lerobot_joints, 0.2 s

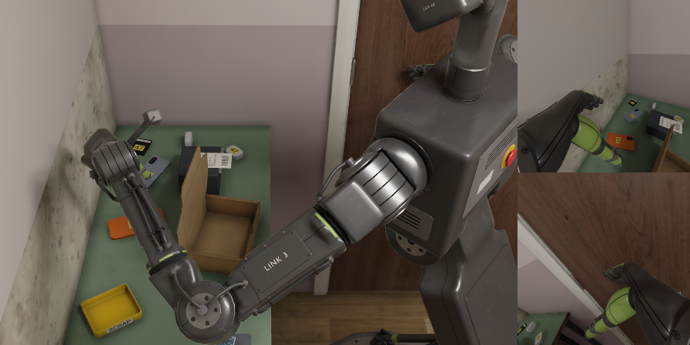R joints -53 11 40 136 59 -22 50, 293 -389 973, 79 46 -41, 52 -85 5, 96, tips 15 -12 123, 21 106 124, 4 106 125, -13 107 122, -28 104 102. L joints 33 62 -15 100 80 -59 25, 535 321 1081, 15 -50 -85, -99 0 -17, 96, tips 15 12 123, 21 -106 124, 4 -106 125, -13 -107 122, -28 -104 102. Torso joints 476. Base. Camera -319 918 2001, 47 -55 -69, -76 -65 0
{"right_j1.pos": -52.8, "right_j2.pos": 11.4, "right_j3.pos": 39.8, "right_j4.pos": 135.8, "right_j5.pos": 58.6, "right_j6.pos": -21.9, "right_j7.pos": 49.9, "right_grip.pos": 100, "right_thumb_x.pos": 14.9, "right_thumb_y.pos": -12.0, "right_thumb_z.pos": 123.1, "right_index_x.pos": 21.1, "right_index_y.pos": 105.6, "right_index_z.pos": 124.2, "right_middle_x.pos": 3.9, "right_middle_y.pos": 106.3, "right_middle_z.pos": 125.3, "right_ring_x.pos": -12.6, "right_ring_y.pos": 106.7, "right_ring_z.pos": 121.6, "right_little_x.pos": -28.2, "right_little_y.pos": 104.3, "right_little_z.pos": 102.2, "left_j1.pos": 32.8, "left_j2.pos": 61.9, "left_j3.pos": -15.5, "left_j4.pos": 100.3, "left_j5.pos": 79.8, "left_j6.pos": -59.3, "left_j7.pos": 24.7, "left_grip.pos": 100, "left_thumb_x.pos": 15.0, "left_thumb_y.pos": 12.0, "left_thumb_z.pos": 123.1, "left_index_x.pos": 21.1, "left_index_y.pos": -105.7, "left_index_z.pos": 124.2, "left_middle_x.pos": 4.0, "left_middle_y.pos": -106.2, "left_middle_z.pos": 125.3, "left_ring_x.pos": -12.6, "left_ring_y.pos": -106.9, "left_ring_z.pos": 121.5, "left_little_x.pos": -28.1, "left_little_y.pos": -104.4, "left_little_z.pos": 102.2, "t1.pos": 476.4, "forward.pos": 0.0, "left.pos": 0.0, "turn_left.pos": 0.0}

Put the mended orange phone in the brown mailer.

{"right_j1.pos": -52.7, "right_j2.pos": 11.4, "right_j3.pos": 39.8, "right_j4.pos": 135.9, "right_j5.pos": 58.3, "right_j6.pos": -22.0, "right_j7.pos": 50.2, "right_grip.pos": 100, "right_thumb_x.pos": 14.9, "right_thumb_y.pos": -12.0, "right_thumb_z.pos": 123.1, "right_index_x.pos": 21.1, "right_index_y.pos": 105.6, "right_index_z.pos": 124.3, "right_middle_x.pos": 3.9, "right_middle_y.pos": 106.3, "right_middle_z.pos": 125.3, "right_ring_x.pos": -12.6, "right_ring_y.pos": 106.7, "right_ring_z.pos": 121.6, "right_little_x.pos": -28.2, "right_little_y.pos": 104.3, "right_little_z.pos": 102.2, "left_j1.pos": 33.1, "left_j2.pos": 61.9, "left_j3.pos": -15.6, "left_j4.pos": 100.2, "left_j5.pos": 79.8, "left_j6.pos": -59.5, "left_j7.pos": 24.7, "left_grip.pos": 100, "left_thumb_x.pos": 15.0, "left_thumb_y.pos": 11.9, "left_thumb_z.pos": 123.1, "left_index_x.pos": 21.1, "left_index_y.pos": -105.6, "left_index_z.pos": 124.3, "left_middle_x.pos": 4.0, "left_middle_y.pos": -106.2, "left_middle_z.pos": 125.3, "left_ring_x.pos": -12.6, "left_ring_y.pos": -106.9, "left_ring_z.pos": 121.5, "left_little_x.pos": -28.2, "left_little_y.pos": -104.4, "left_little_z.pos": 102.2, "t1.pos": 469.8, "forward.pos": 0.0, "left.pos": 0.0, "turn_left.pos": 0.0}
